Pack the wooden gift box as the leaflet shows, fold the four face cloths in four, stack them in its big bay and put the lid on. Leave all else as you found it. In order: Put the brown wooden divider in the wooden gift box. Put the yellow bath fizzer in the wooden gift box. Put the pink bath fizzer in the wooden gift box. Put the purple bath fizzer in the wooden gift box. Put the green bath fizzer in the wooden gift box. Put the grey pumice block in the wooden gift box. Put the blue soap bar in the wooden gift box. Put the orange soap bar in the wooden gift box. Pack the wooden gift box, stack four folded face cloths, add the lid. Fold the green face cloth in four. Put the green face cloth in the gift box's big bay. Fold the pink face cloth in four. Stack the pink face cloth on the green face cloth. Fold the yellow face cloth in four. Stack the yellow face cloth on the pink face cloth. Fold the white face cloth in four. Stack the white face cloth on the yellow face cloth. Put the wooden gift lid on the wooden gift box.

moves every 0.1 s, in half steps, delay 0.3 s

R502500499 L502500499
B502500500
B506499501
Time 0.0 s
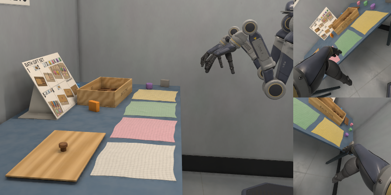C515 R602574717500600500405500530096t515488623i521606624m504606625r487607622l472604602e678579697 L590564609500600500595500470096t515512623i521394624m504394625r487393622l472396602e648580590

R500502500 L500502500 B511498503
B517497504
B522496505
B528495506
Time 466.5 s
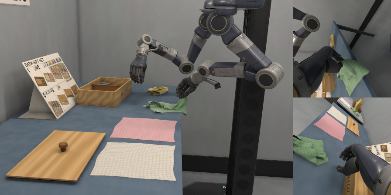C515 R495588660502600496471496404027t515526625i521568625m504568626r487569622l473571610e561573711 L551607640445583505491501400000t510445618i522453624m504439624r487449622l473447609e629559559

R503502513500510498500 L504506499t505521505i500486501m500495500r500489500l499486501
R503504511500510500500 L504502501t504528506i500482502m500494501r500486500l501489500
R504504509500510500500 L502500500t505531507i500479502r500489500l501492499
R504504509500510498500 Lt506522503i500484500l500494499
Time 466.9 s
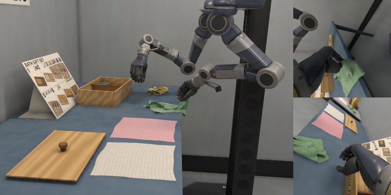C515 R496588664504600495464496407027t515526625i521568625m504568626r487569622l473571610e564574711 L552611640445583505491501400000t510447618i520453624m504439624r487445622l472443610e630559558

R502504509500510500500 L502500499t502506500i500495499l500496500
R502504509500510500500 Lt500498500i500499500
R504504509500510500500 L502498499
R504504509500510500500 L502498499500498500500
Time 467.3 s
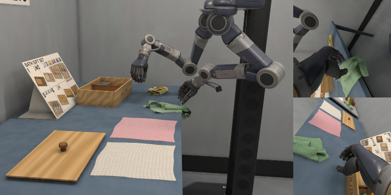C515 R496588666504600495457497410027t515526625i521568625m504568626r487569622l473571610e567575711 L552611640445583505491501400031t516478625i521431625m504433625r487432622l472431609e630559558

R502506509500510500500 L504492499501496496500i500501500
R502506509500510500500 L507482498502490492500e522486520
R504504509500510498500 L508474494503486488500e528480528
R504504509502510499500 L508470494502484486500
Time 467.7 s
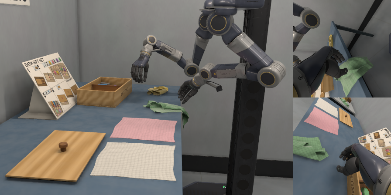C515 R497589668503600494450497413027t515526625i521568625m504568626r487569622l473571610e570577709 L553610640445583505492501400027t515474625i521432625m504433625r487432622l473430609e631558558

R502504507502508500500 L507476496501488488500e512492511
L503488497e485510480
R500500500500500500500 L500498498e467520461
Le463522458
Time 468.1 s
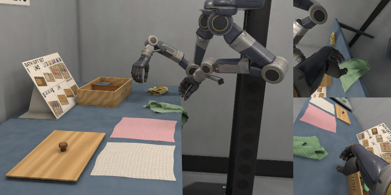C515 R497590670503600495444497417027t515526625i521568625m504568626r487569622l473571610e572578708 L554604639452588501503503400026t515474625i521433625m504433625r487432622l473430609e636554563

Le461522459
R502502500 Le458520460
Le456518464
Lt500501500i500499500m500499500r500499500l500499500e455518466
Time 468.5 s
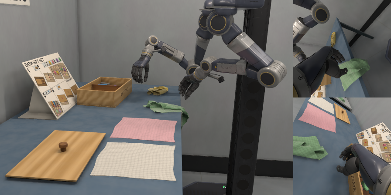C515 R497590670503600495443497418027t515526625i521568625m504568626r487569622l473571610e572578708 L555603638454589501504503400026t515474625i521433625m504433625r487432622l473430609e630557557

R501502502500504500500 L500494498501494496500e473512483
R502504507500508500500 L500482494504484491500e501502504
R504504509500510500500 L490480489505476487500e516498517
R504504509500510500500 L481488487507472487500e519498523
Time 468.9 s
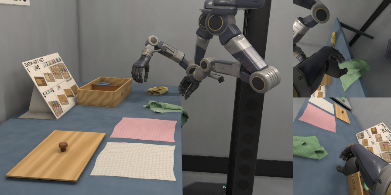C515 R497590670503600495442497418027t515526625i521568625m504568626r487569622l473571610e573578707 L555603638455589500505503400027t515475625i521432625m504432625r487431622l473430609e620562548

R502504509500510500500 L474494487507470487500
R502504509500510500500 L472496487507468487500
R504504509500510500500 L470496486509468490500
R504506509500510498500 L471496484509470490500
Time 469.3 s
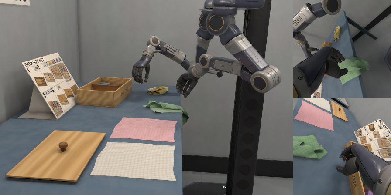C515 R498590672503600494437497422027t515526625i521568625m504568626r487569622l473571610e575579706 L552599636463593497523507403028t515475625i521432625m504432625r487431622l473429609e622562551

R502506509500510498500 L471496484507470489500
R502504509500510500500 L471496484507468489500
R504504509500510500500 L471496484509468488500
R504504509500510500500 L471496484509468488500
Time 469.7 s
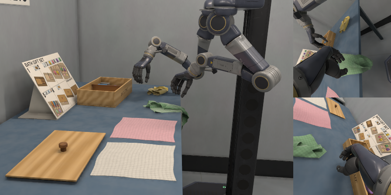C515 R498591674503600494431498428027t515526625i521568625m504568626r487569622l473571610e577580704 L546598632472596495546509412028t515475625i521432625m504432625r487431622l473429609e626563558

R502504509500510500500 L471496484507468489500
R502504509500510500500 L473496485507468489500
R503504511500510500500 L472498487509468490500
R504504509500510500500 L472500487506468491500
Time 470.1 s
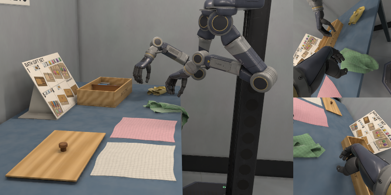C515 R498592676503600494426498433027t515526625i521568625m504568626r487569622l473571610e579581702 L539597629482598496567509427028t515475625i521432625m504432625r487431622l473429609e626565566

R504506509502510499500 L476504488506468493500
R502506509502510499500 L480506491505466495500
R502504509500508500500 L479508493505466497500
R504504509500510500500 L479510493504466499500e498500531
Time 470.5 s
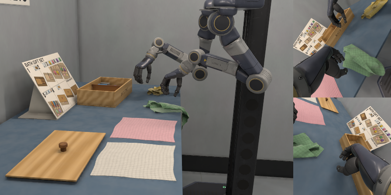C515 R499593679503600493421498439027t515526625i521568625m504568626r487569622l473571610e582581700 L533597626490600498584507446028t515475625i521432625m504432625r487431622l473429609e624568573

R504504509500510500500 L479510493505466497500e498502532
R502504509500510500500 L481508493505466497500
R502504509500510500500 L481510493503466497500
R504504509500510500500 L479510493503466497500
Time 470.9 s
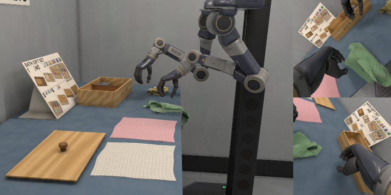C515 R499593681503600494416499446027t515526625i521568625m504568626r487569622l473571610e584582698 L528599624494600500596506473028t515475625i521432625m504432625r487431622l473429609e623569581

R504506509500510500500 L479510493505466497500
R502506509500510500500 L481510493505466497500
R502504509500510498500 L481508493505466497500
R502504509500510498500 L479508493503466497500
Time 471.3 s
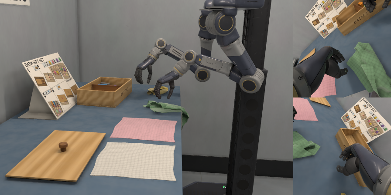C515 R500594683502600493412499453027t515526625i521568625m504568626r487569622l473571610e586582695 L524600623496600502600504499028t515475625i521432625m504432625r487431622l473429609e620571587

R502504507500508500500 L483508494502472499500
R503502505500506500500 L489508495502480499500
R503502503 L495506497502488499500
hold
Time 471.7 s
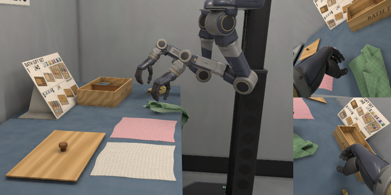C515 R500595685503600493409500459027t515526625i521568625m504568626r487569622l473571610e587583694 L520602622498600504598502522028t515475625i521432625m504432625r487431622l473429609e615573591

hold
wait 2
L500508502t500501500i500499500m500499500r500499500l500499500
L499518506
L496528509498498501500m500499500
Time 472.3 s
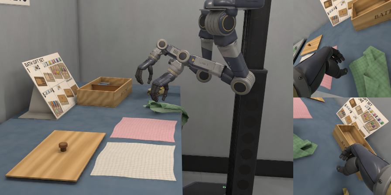C515 R500595686503600493408500460027t515526625i521568625m504568626r487569622l473571610e587583693 L519603621498600505596501529028t515475625i521432625m504432625r487431622l473429609e613574593

L495532511
L495534511500498500500
L494532509500498500500
L497530505
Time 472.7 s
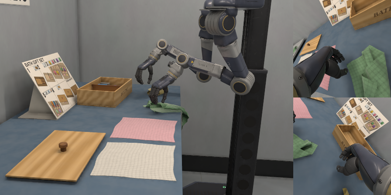C515 R500595686503600493408500460027t515526625i521568625m504568626r487569622l473571610e587583693 L518607623498600504595501530030t515476625i521431625m504431625r487430622l473429609e613574593

L501526502
L502524500
L502522499
L500516498
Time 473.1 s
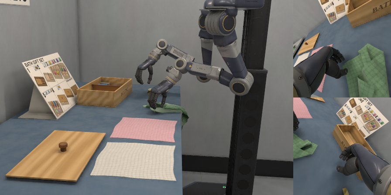C515 R500595686503600493408500460027t515526625i521568625m504568626r487569622l473571610e587583693 L517614624498600504595501531030t515476625i521431625m504431625r487430622l473429609e611575593

L500512500
L500508500
L502506500
hold
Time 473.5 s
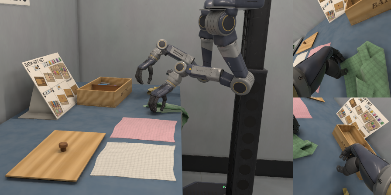C515 R500595686503600493408500460027t515526625i521568625m504568626r487569622l473571610e587583693 L517618624498600504595501531030t515476625i521431625m504431625r487430622l473429609e612574592

hold
hold
Lt501500500
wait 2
L499504498t501495500i500504500m500505500r500506500l500505500
L497504497
L495504497t500495500i500504500m500505500r500506500l500505500
L495504497t500499499i500504500m500505500r500506500l500505500
L493504496i500504500m500505500r500506500l500505500
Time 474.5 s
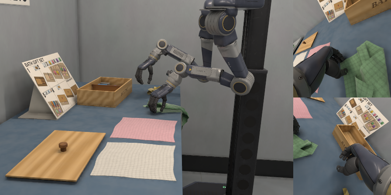C515 R500595686503600493408500460027t515526625i521568625m504568626r487569622l473571610e587583693 L517618624498600504595501531029t515476624i521432625m504432625r487431622l473429609e612574592

Li500504500m500505500r500506499l500505500
L495504497i500504500m500505500r500506499l500505500
L495504497t500498500i500504500m500505500r500506500l500505500
L495504497i500505500m500505500l500505500e500500506
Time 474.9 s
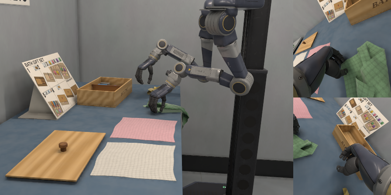C515 R500595686503600493408500460027t515526625i521568625m504568626r487569622l473571610e587583693 L516618624498600504595501531024t515477625i521437625m504439625r487440622l473437609e611575592

L495504497i500505500m500505500r500505500l500505500
Li500505500m500505500r500506500l500505500
Li500505500m500506500l500505500
L499504498i500505500m500506500l500505500
